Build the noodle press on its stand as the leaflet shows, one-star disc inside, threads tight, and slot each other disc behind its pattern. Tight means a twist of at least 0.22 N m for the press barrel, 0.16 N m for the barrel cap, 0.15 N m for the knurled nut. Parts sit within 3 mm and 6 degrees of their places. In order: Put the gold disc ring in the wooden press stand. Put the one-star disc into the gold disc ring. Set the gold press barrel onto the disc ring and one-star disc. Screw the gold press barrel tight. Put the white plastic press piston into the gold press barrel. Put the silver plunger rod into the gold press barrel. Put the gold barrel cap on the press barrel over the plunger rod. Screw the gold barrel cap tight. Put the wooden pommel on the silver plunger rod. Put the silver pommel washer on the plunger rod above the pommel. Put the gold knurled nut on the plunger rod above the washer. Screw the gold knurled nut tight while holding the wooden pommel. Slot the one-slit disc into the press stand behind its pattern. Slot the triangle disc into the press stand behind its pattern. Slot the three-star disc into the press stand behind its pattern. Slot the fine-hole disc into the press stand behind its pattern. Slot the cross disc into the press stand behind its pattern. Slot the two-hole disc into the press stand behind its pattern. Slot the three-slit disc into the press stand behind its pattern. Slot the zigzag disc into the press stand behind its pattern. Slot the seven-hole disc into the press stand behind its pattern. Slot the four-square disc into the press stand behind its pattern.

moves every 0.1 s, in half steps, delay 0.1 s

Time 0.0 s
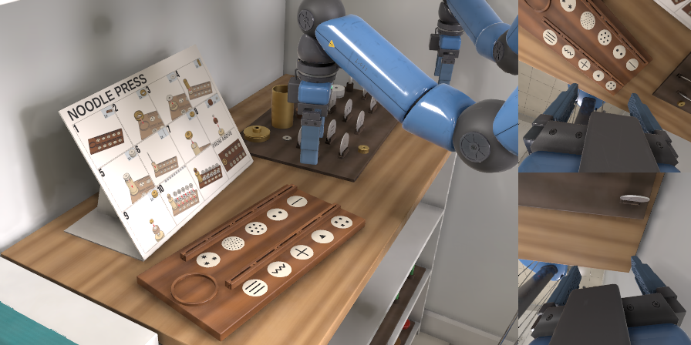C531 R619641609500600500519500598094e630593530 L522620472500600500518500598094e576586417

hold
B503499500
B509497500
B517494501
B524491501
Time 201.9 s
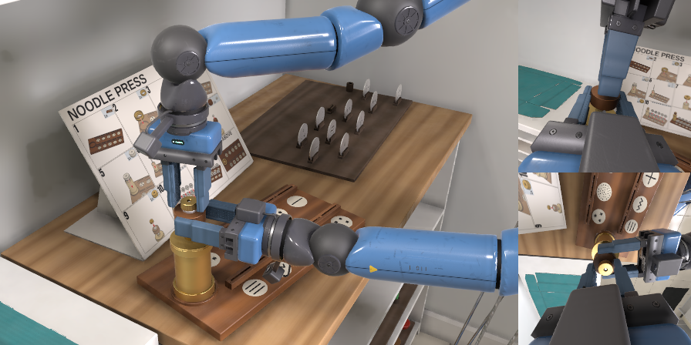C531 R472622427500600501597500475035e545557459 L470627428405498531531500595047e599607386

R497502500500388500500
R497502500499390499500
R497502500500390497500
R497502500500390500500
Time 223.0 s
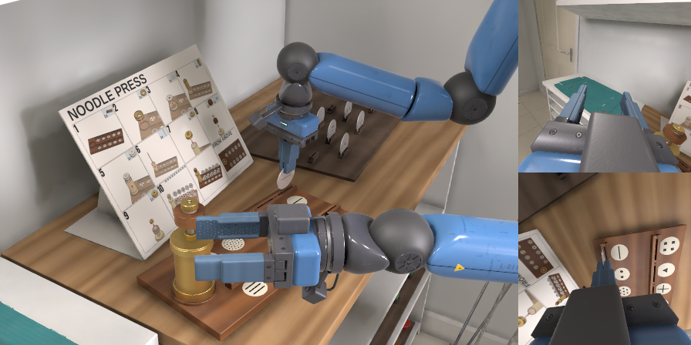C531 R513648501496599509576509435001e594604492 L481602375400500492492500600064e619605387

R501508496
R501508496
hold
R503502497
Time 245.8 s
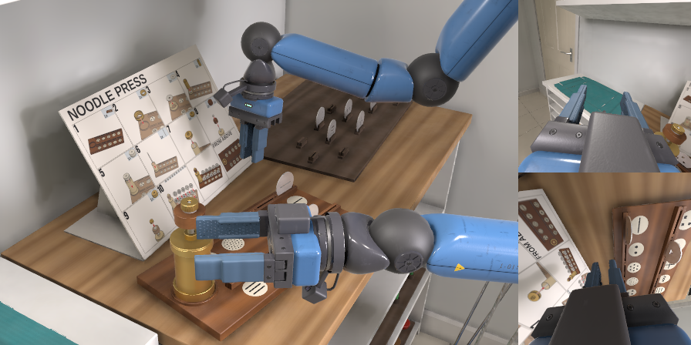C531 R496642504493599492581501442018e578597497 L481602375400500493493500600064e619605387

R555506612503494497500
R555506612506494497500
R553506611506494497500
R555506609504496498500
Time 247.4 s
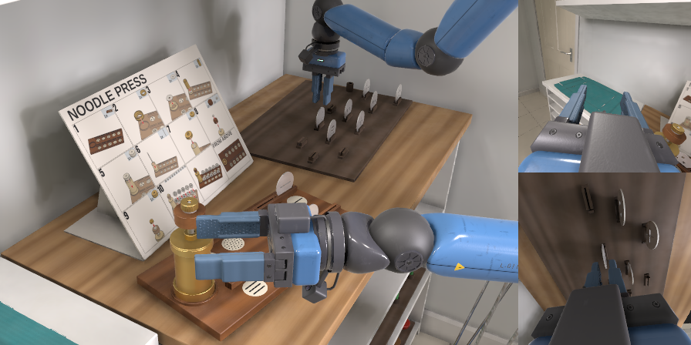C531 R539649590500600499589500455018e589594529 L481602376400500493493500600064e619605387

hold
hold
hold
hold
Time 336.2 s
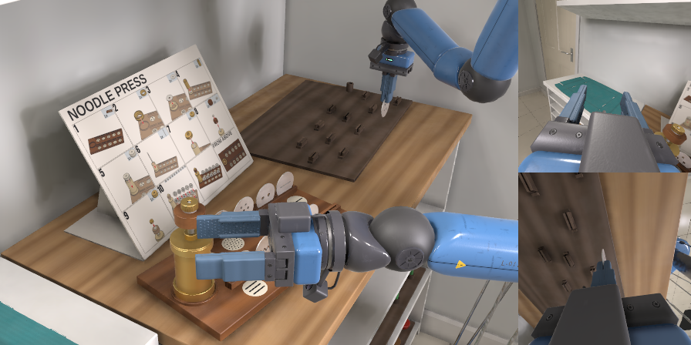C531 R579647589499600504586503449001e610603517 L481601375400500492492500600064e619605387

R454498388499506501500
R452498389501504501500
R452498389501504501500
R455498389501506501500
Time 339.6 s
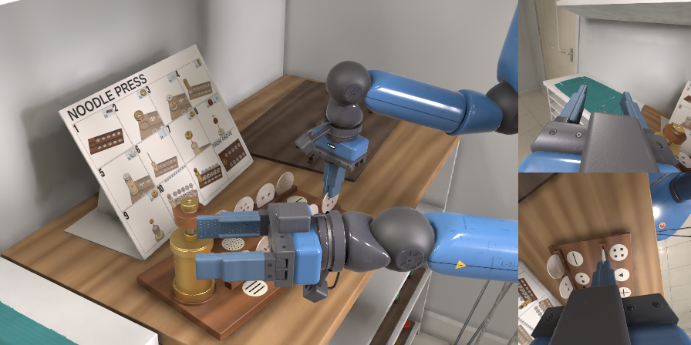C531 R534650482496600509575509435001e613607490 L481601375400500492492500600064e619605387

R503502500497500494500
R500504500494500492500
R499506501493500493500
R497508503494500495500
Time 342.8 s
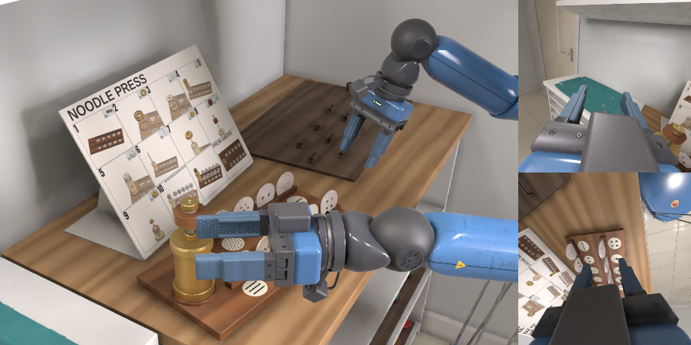C531 R545630484469595500572524434050e636606493 L481601375400500492492500600064e619605387

hold
hold
hold
hold
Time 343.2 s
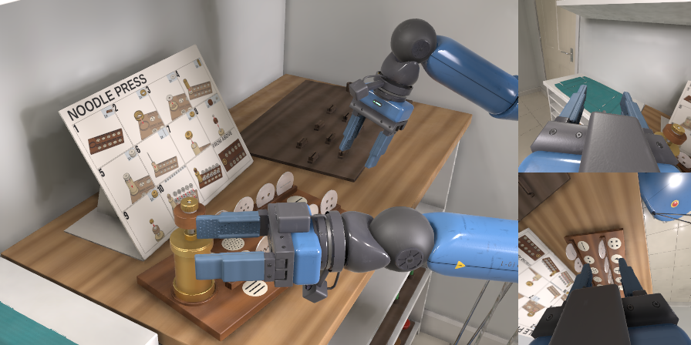C531 R545631484469595500572523434050e636606493 L481601375400500492492500600064e619605387

hold
hold
hold
hold
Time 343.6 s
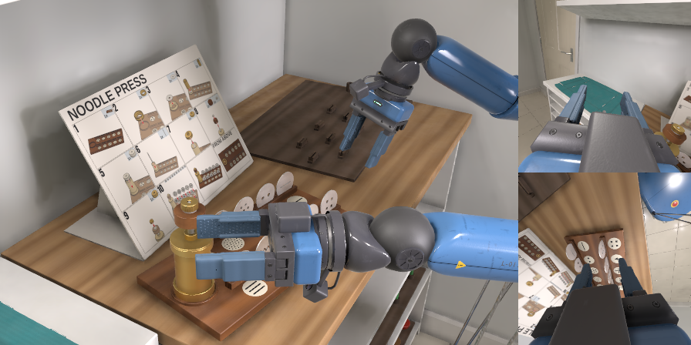C531 R545630484469595500572524434050e636606493 L481601375400500492492500600064e619605387

hold
hold
hold
hold
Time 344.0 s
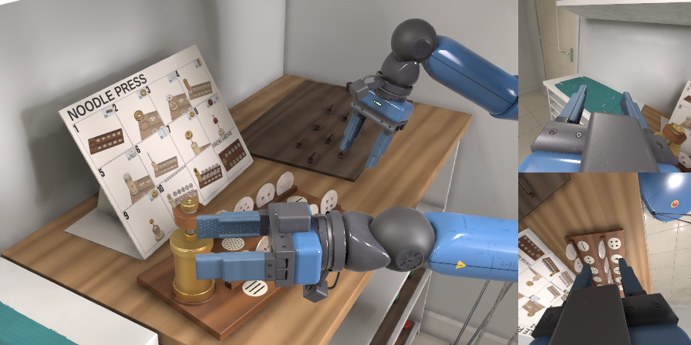C531 R545631484469595500572523434050e636606493 L481601375400500492492500600064e619605387

done
